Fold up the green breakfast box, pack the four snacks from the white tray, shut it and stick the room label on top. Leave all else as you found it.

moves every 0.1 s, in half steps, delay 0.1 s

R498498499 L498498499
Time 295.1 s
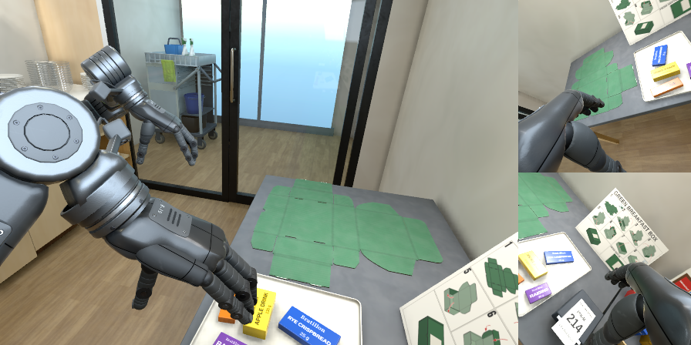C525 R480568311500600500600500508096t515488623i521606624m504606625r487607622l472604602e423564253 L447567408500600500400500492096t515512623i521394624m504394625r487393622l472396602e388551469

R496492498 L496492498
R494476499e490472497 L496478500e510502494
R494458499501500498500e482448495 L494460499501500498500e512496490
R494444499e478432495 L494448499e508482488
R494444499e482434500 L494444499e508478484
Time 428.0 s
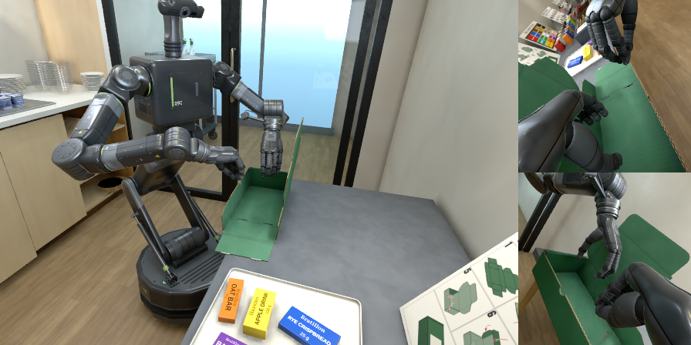C525 R484602462538591519581458540000t514541625i521550625m504550625r487551622l472553609e372586445 L510608486500600498507502600060t515491625i521416626m504416625r488415622l472413609e525587583

hold
hold
Ri500501500
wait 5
Ri501501500
Rt500503498
hold
B500499502
Rt500505499i500501500 B501497503
L498498504500502500500 B501495505
L498498504500504500500 B501494506
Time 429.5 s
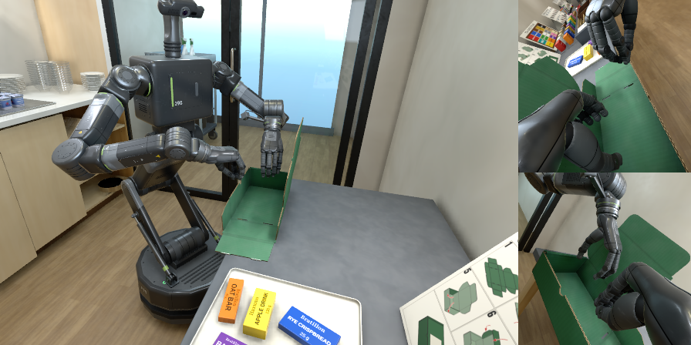C525 R484602462538591519581458541000t514540624i522549625m505549625r487551622l472553609e372586444 L510608486500600498506502600060t515491625i521416626m504416625r488415622l472413609e524587583

L498498504500504500500 B502493508
Rt500503499i500502500 L497498505500504500500 B502492510
L497498505500504500500 B502491511
L497498505500504500500 B503490512
L495498504500506500500 B503488513
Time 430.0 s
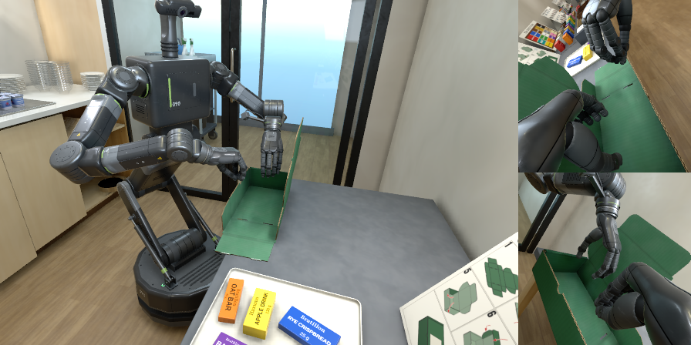C525 R485602461537591520580458543000t514540624i521549625m505549625r487551622l472553609e374586439 L510608486500600498507502600060t515491625i521416626m504416625r488415622l472413609e522587583

Rt500504498 L497498505500506500500 B503487515
L497498505500506500500 B503487516
L495496506500506500500 B504486517
L496498507500508500500 B504485518
L497498505500508500500 B504484519
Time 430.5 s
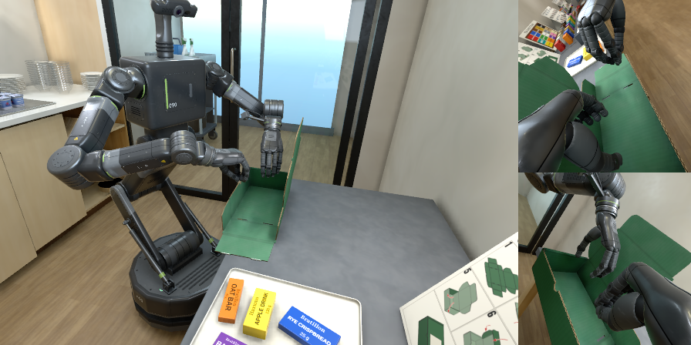C525 R488602458536591522577458548000t514540624i521549625m505549625r487551622l472553609e378586430 L510608486500600498507502600060t515491625i521416626m504416625r488415622l472413609e517587584

L497498505500508500500 B504484519
L496498507498508499500 B504483520
L495498506498508499500 B504483520
L494498508500508500500 B505483520
L495498509500508500500 B505483520
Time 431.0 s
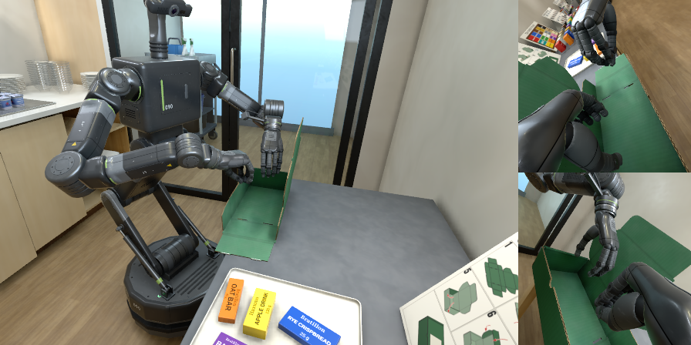C525 R491602456534591525573458553000t514540624i521549625m505549625r487551622l472553609e384586419 L510608486500600498507502600061t515491625i521416626m504416625r488415622l472413609e511587584

L496498507500508500500 B504483520
L496500507500508500500 B504483520
L496498507500508500500 B504484519
L496498507500508500500 B504484519
L496498507500506500500 B504484519
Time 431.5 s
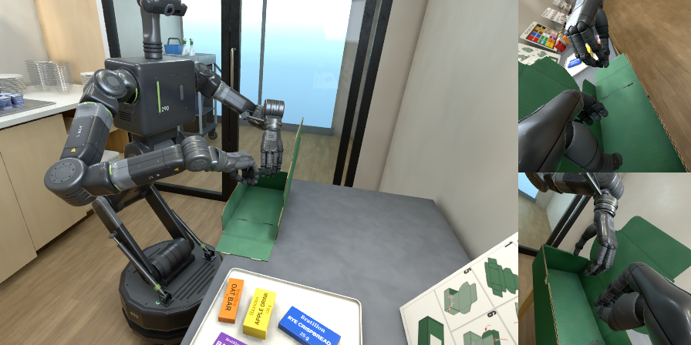C525 R493602453533591527570458558000t514540624i521549625m505549625r487551622l472553609e388586411 L510608486500600498507502600061t515491625i521416626m504416625r488415622l472413609e506586584

L496498507500506500500 B504485518
L495498504500506500500 B504486516
L496498507500506500500 B504486516
L496498507500506500500 B503487515
L497498505500506500500 B503488514
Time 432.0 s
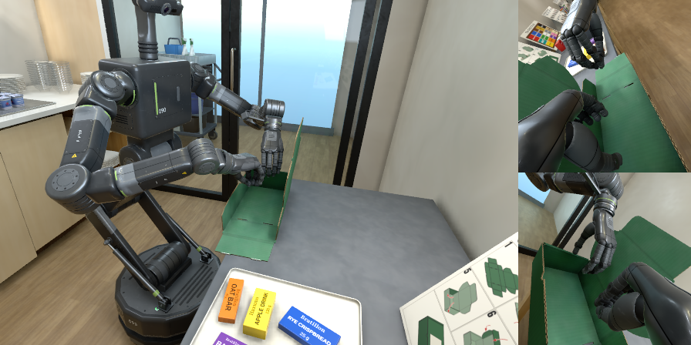C525 R497602451531591529566458563000t514540624i521549625m505549625r487551622l472553609e395586401 L510608487500600498506502600061t515491625i521416626m504416625r488415622l472413609e500586583

Ri501502500 L495498504500506500500 B502490512
L497498505500504500500 B502491511
L497498505500504500500 B502492510
B502493508
Ri500502500 L499498502500502500500 B502494506
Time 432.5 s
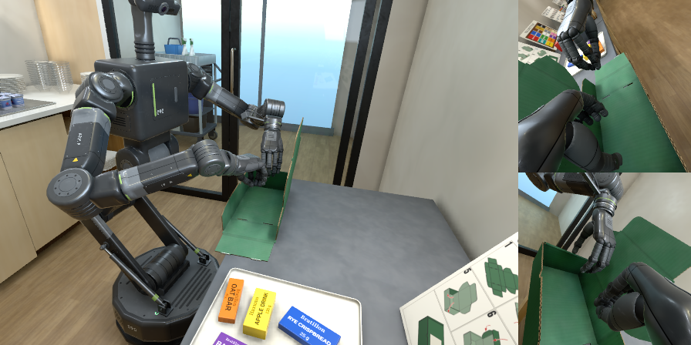C525 R499602450530591530563458565000t514540624i522549625m505549625r487551622l472553609e399586397 L510608487500600498506502600061t515491625i521416626m504416625r488415622l472413609e497586582

Ri500502500 L498498504500502500500 B501496505
Ri500502500 B501497504
hold
hold
hold
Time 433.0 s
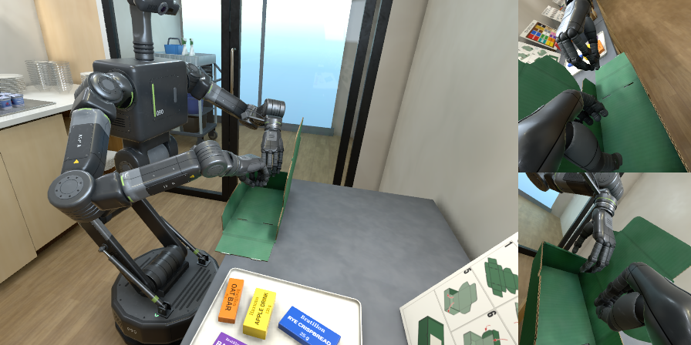C525 R499602450529591531562458566000t514540624i522549625m505549625r487551622l472553609e400586395 L510608487500600498506502600061t515491625i521416626m504416625r488415622l472413609e496586582

R482508461506508492500 L497538501
R463518420515518483500 L496578500
R450524397518524478500 L494602499
R455526400517522480500 L497596501
R474532412514518482500 L499574502
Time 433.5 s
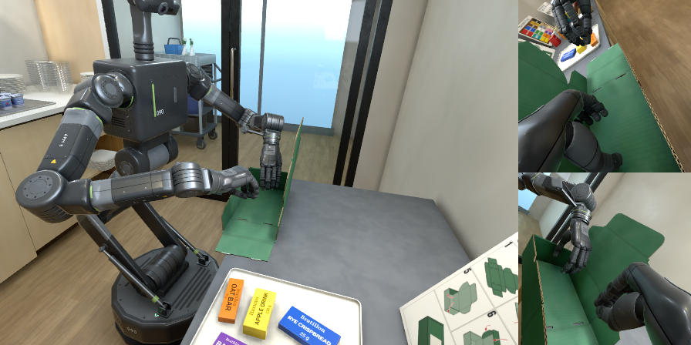C525 R492605434543583535564444553000t514540624i522549625m505549625r487551622l472553609e384587394 L510623486500600499506502600061t515491625i521416626m504416625r488415622l472413609e493591583

R500538426512516486500 L501548503
R538548448 L502532501
R569556466504504497500 L501528503
R589554476 L501518503
R595550477e604522525 L500516504t500498500
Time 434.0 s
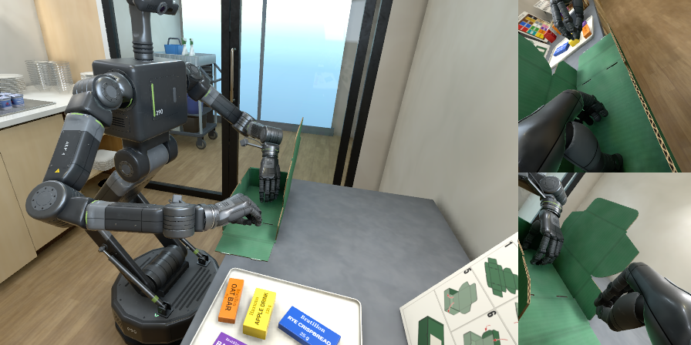C525 R502619418553576537563435542000t514540624i522549625m505549625r487551622l472553609e388598403 L510633486500600499506501600062t515493624i521416626m504416625r488415622l472413609e489595583

R600536482497500501500
R596528493498498499500
R575520530503500495500 Lt500493500i500502500m500501500
R545514562506502489500 Lt500489500i500504500m500503500
R494506560505500491500
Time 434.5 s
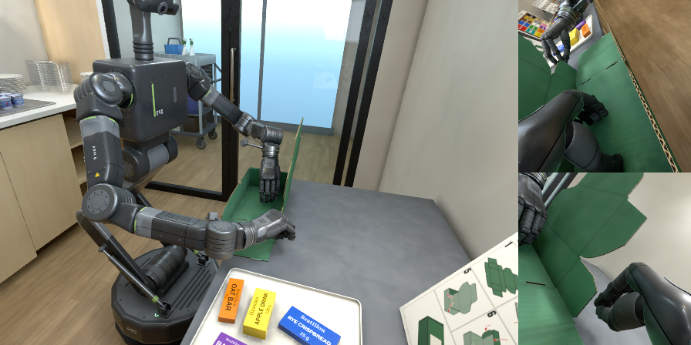C525 R522626422556573539560432542000t514540624i522549625m505549625r487551622l472553609e409602411 L510633486500600499506501600061t516493624i521416626m504416625r488415622l472413609e489595583

R451498538502496496500
R432494530499492502500t501508497i500499499m500499499e433504481 Lt499492500m500499500
R436494541495490504500t502517494i499494497m500496498e440494478 Lt499494500i500501500
R450492557493490510500t504526488i499489494m500494496 Lt499495500
R465488567491490513500t505530486i498487493m500493496 L498516504497502501500t499496500
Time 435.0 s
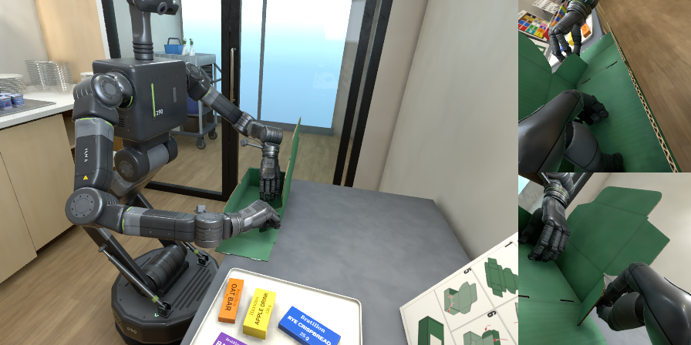C525 R509625433552575540559434547000t513543623i523547624m504549624r487551622l472553609e396603408 L510633486500600499506501600059t516492624i521418626m504417625r488415622l472413609e489595583

R486488574492496512500t505529485i497488493 Li500499500
R503490576493506510500m501492496 Lt499497500m500499500
R516494569496518507500i500488494
R521494558499528502500t506518492i502492497m502492497
R526496550502532496500t505509496i503497499m501495498
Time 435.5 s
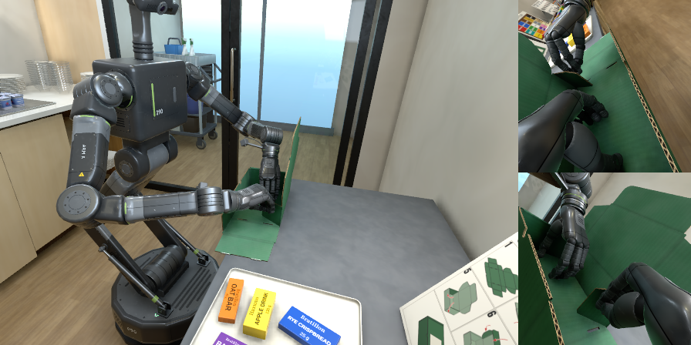C525 R509624450549581532568442544000t511548621i521546624m503552626r487551622l472553609e395600405 L510633486500600499507501600060t516492624i521418626m504416625r488415622l472413609e489595583

R531494545502530496500t503500499i502502500m501497499e507552556 Lt499498500
R526496532501524498500t501496501i499504502m500499500e505564573
R514500512500514500500
R496482498499504502500i500502501
R477450492497498505500t501499500 Li500499500
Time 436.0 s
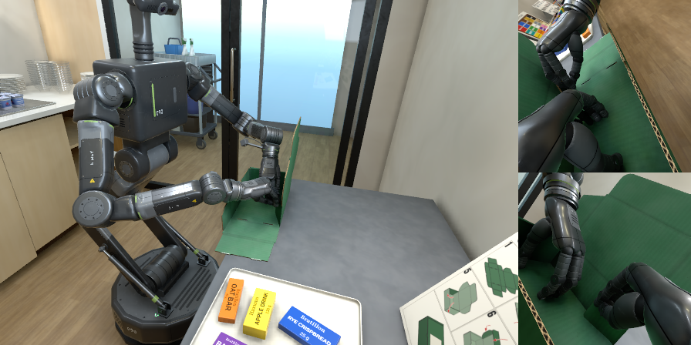C525 R513622456555580524574440532000t512546622i522548625m503552626r487551622l472553609e396609415 L510633486500600499507501600060t516492624i521417626m504416625r488415622l472413609e489595583

R464430488494492511500i501502501
R458436485490486520500t501498500
R454454480488478523500
R448470475491474518500
R439484470495468509500
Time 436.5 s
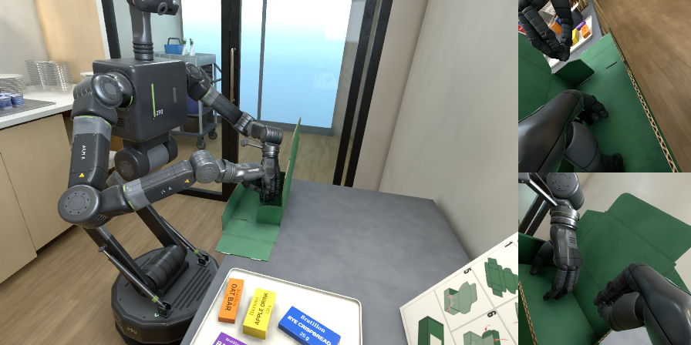C525 R501608452540588524576453546000t513544622i523551626m503551626r487551622l472553609e395597403 L510633486500600499507501600060t516492624i521418625m504416625r488415622l472413609e489595583

R431494464500464504500e449456460
R428500460503462499500t500501500
R428502460505462498500
R430502461505462498500t499501500i499499500m500499499
R429502463504462497500
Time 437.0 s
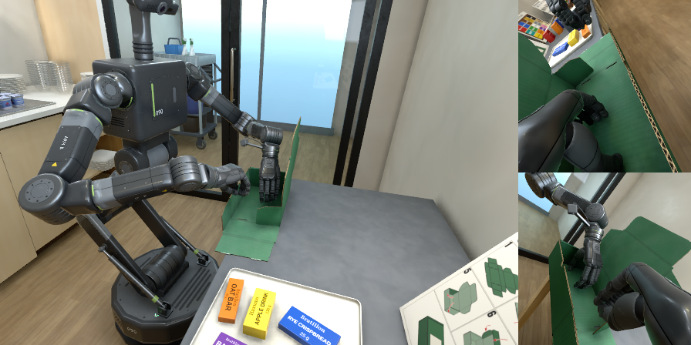C525 R482608443530588536557453567000t513544622i523551626m503551626r487551622l472553609e382589395 L510633486500600499507501600060t516492624i521418625m504416625r488415622l472413609e489595583

R436510467504464497500m501499499
R448526471504470497500
R468554479503476499500
R492584489502484501500
R523578494502488501500
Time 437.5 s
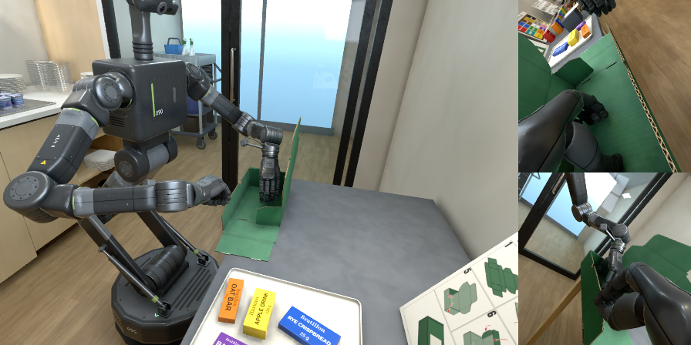C525 R470615437523587544539450577000t513544622i523551626m504551626r487551622l472553609e377588396 L510633486500600499507501600060t515492624i521418625m504416625r488415622l472413609e489595583

R557542489500486500500i500498499
R577526495498482504500
R587522511499482506500
R580522533498486508500 Li500499500
R568520551i499499500
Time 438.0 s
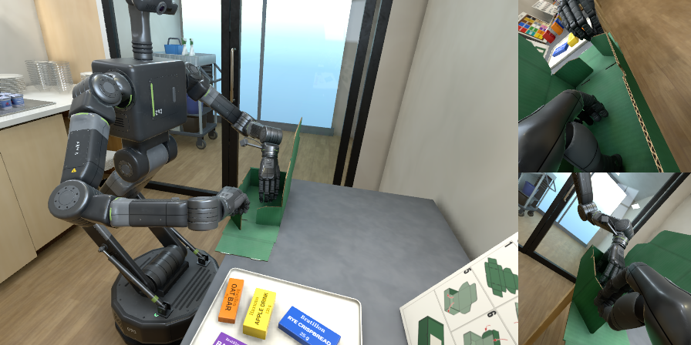C525 R488621437518586547527449582000t513544622i523550625m504551625r487552621l472553609e401596402 L510633486500600499507501600061t515493624i521417625m504416625r488415622l472413609e489595583

R552512565e549510523 Lt500497501
R534498574
R511496578 Lt500496501i500499500
R490498580
R481500562 Lt499496501
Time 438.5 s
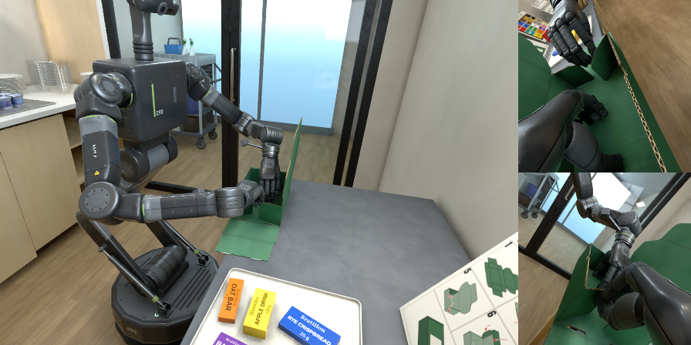C525 R495623454516587547528450582000t512544622i522550626m504551626r487551622l472553609e408598407 L510633486500600499507501600061t516492624i521416626m504416625r488415622l472413609e489595583

R488500532
R504480497501502498500 Lt499496500
R516446474503504499500 Lt499496500
R519420451505508498500m499499500
R506418431511514497500 Lt499495500
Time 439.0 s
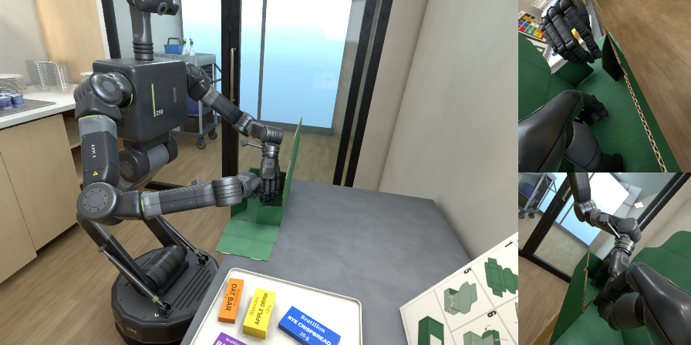C525 R494616456517586548529449581000t512544622i522550626m504551626r487551622l472553609e407599407 L510633486500600499507501600061t516492625i521416625m504416625r488415622l472413609e489595583

R496440439511514497500
R494472468t500501500 Lt498495500
Ri500498499m501499499
hold
hold
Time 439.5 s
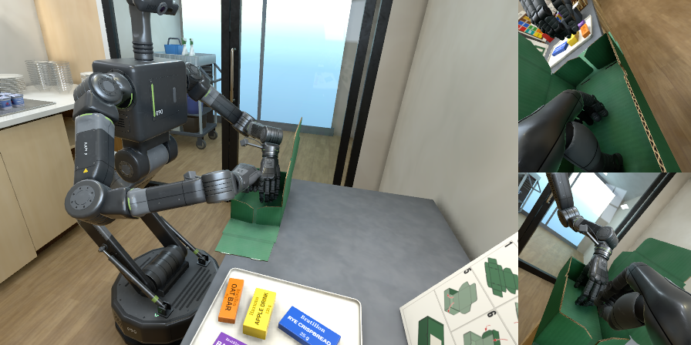C525 R494606447522583551534445576000t512544622i523550625m503551626r487551622l472553609e404595402 L510633486500600499507501600061t515492624i521415625m504416625r488415622l472413609e489595583

Lt498494500
R503500499i499498500
R504502500
R504502500 Li500501500
R504500500 Lm500499500
Lt498493500
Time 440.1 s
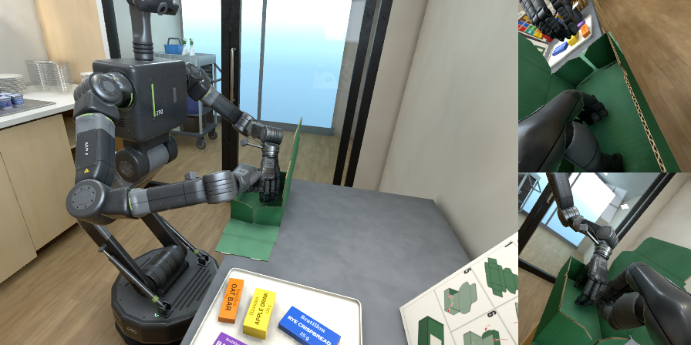C525 R494606447522583551534445576000t512544622i522550626m504552626r487551622l472553609e404595403 L510633486500600499507501600061t515492624i521415625m504416625r488415622l472413609e489595583

hold
R499500497501502498500
R484508467507512495500t500495501i500504501m500504501r500506501l499505501e457502491
R465518428516524490500t500482502i501515502m499516501r500517501l498513502e418508489
R452524405522532489500t500474501i501521501m499521501r500521500l499522500
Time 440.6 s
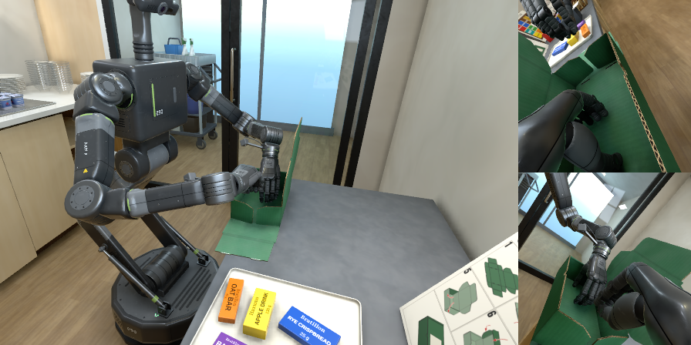C525 R493607442527581552536441572000t512541623i522552626m504554626r487555622l472556610e396596401 L510633486500600499507501600060t515491624i521416625m504415625r488415622l472413609e489595583

R453524404520532488500t501477500i500521499m500520500r501515499l500517500
R455534404514524491500t501487500i499513499m501512499r501509499l501509499 Lm500501500
R459544409509512496500t501495500i499507499r500507500l501507499 Lt498493500
R461554410t501499500l501505499
R463556415500502500500e496492495
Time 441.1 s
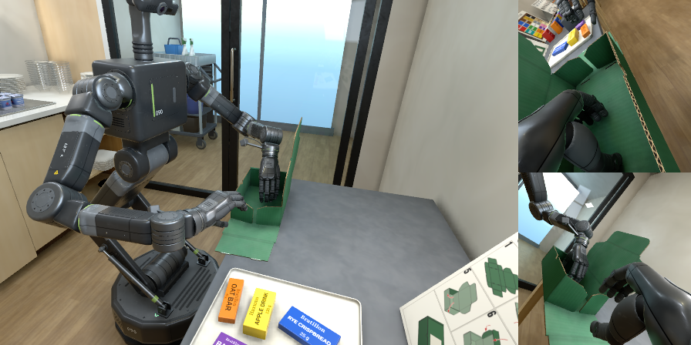C525 R481615418545571555544429555047t513515624i522576626m504578626r488576622l472578610e381598403 L510633486500600499507501600060t515491624i521416625m504416625r488415622l472413609e489595583

R475540444 Lt498492500
R490516477i499500500
Rt501501501
hold
Li500499499
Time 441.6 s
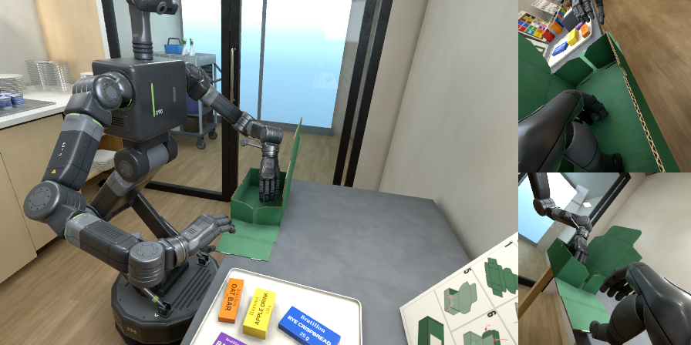C525 R476622408545571555544429555047t514516624i521577626m504578626r487578622l472580609e381597402 L510633486500600499507501600060t515491624i521416625m504416625r488415622l472413609e489595583

Lt499492500
Li500499500
R504504502 Lm500499500
R503528504
R504556505 Li500501500
R507564513
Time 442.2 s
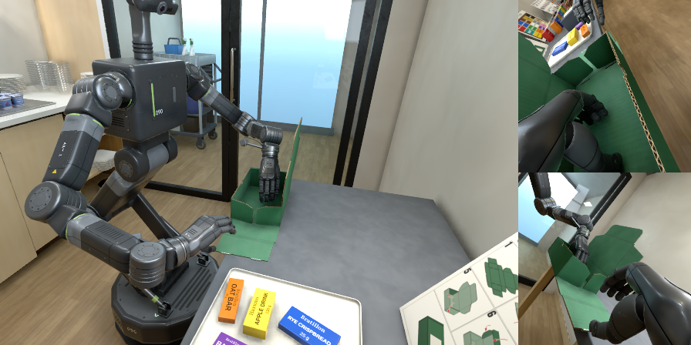C525 R476626408545571555544429555046t515517625i521577626m504578626r487578622l472580609e382599404 L510633486500600499507500600061t515491624i521415625m504416625r488415622l472413609e489595583

R510556523 Lm500500501
R518538543
R526516559 Lt499491500
R530472547500498500500e502502501
R529432522500496500500e505484482
